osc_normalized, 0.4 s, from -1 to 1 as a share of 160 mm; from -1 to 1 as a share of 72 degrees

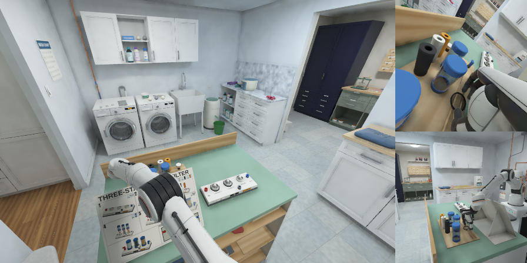R 693 268 885, -2 0 -100, 21 -98 0, 32, tips 22 30 159, 22 103 160, 9 62 105, -14 57 94, -30 56 85. Base. Camera 32 140 1644, 86 -18 -48, -20 -98 0

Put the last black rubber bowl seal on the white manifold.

[-0.003, 0.001, -0.040, 0.000, 0.000, 0.000, 0.55, 0.003, 0.010, -0.016, 0.002, -0.007, -0.013, 0.000, 0.000, 0.000, 0.000, 0.000, 0.000, 0.000, 0.000, 0.000, 0.000, 0.000, 0.000]
